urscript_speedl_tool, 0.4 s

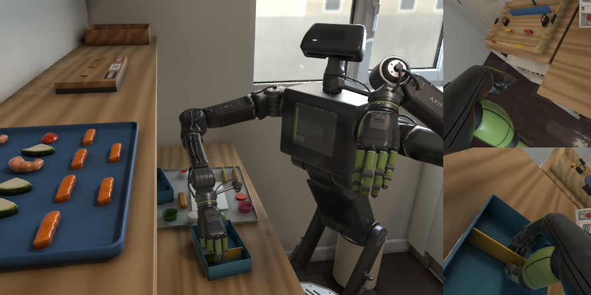R -10 711 866, 1 100 -9, 27 -9 -96, 13, tips 15 33 124, 24 61 126, 6 61 125, -10 41 62, -22 40 57. L 297 366 691, 1 100 0, 42 0 91, 96, tips 15 12 123, 21 -106 124, 4 -106 125, -13 -107 122, -28 -104 102. Base. Camera 740, 0 40 92, 100 0 0

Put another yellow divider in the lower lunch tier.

speedl(in_tool([0.000, 0.005, -0.053, 0.00, 0.00, 0.00]), a=5) # right
rq_move(219) # right
set_thumb([0.000, -0.003, 0.000]) # right
set_index([0.000, 0.000, 0.000]) # right
set_middle([0.000, 0.003, 0.000]) # right
set_ring([0.000, 0.000, 0.005]) # right
set_little([0.002, -0.001, 0.003]) # right
speedl(in_tool([0.000, 0.000, 0.000, 0.00, 0.00, 0.00]), a=5) # left
rq_move(0) # left
set_thumb([0.000, 0.000, 0.000]) # left
set_index([0.000, 0.000, 0.000]) # left
set_middle([0.000, 0.000, 0.000]) # left
set_ring([0.000, 0.000, 0.000]) # left
set_little([0.000, 0.000, 0.000]) # left
set_base([0.000, 0.000, 0.000])
